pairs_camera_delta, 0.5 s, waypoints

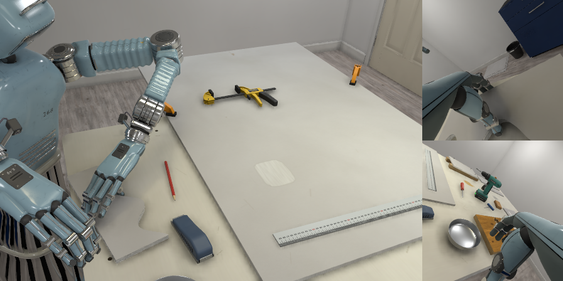R -259 165 698, -2 82 57, 89 27 -36, 108, tips 16 23 126, 25 155 127, 7 155 127, -11 156 122, -28 156 103. L -256 148 1049, 5 82 57, 56 -50 66, 91, tips 12 -64 129, 27 -168 122, 7 -176 123, -15 -186 110, -35 -168 90. Camera 1590, 2 -82 -57

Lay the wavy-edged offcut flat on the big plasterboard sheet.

R: position x=+0 y=+1 z=+0 rotation rx=+0.3 ry=-0.2 rz=-0.1 | L: position x=+0 y=-5 z=-5 rotation rx=-0.3 ry=-0.4 rz=+0.0 grip=-15 thumb thumb_x=+4 thumb_y=-19 thumb_z=-3 index index_x=-3 index_y=+12 index_z=+6 middle middle_x=-5 middle_y=+11 middle_z=+6 ring ring_x=+0 ring_y=+0 ring_z=+0 little little_x=+0 little_y=+0 little_z=+0
